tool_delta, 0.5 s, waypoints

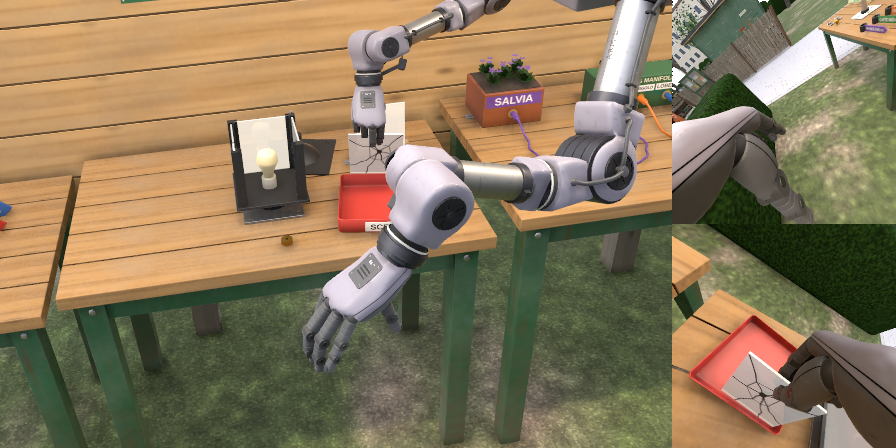R 59 854 1591, 1 95 32, 0 32 -95, 0, tips 15 39 124, 21 53 126, 5 52 126, -12 43 56, -28 40 51. L -6 680 724, 0 100 0, 93 0 36, 96, tips 15 12 123, 26 -105 124, 5 -106 125, -16 -106 122, -40 -102 103. Base. Camera 1026, -3 57 82, 100 4 0

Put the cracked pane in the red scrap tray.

R502507544499500498500t503525489i499486494m500488493r500499501l500499500 L500500500 B500500500
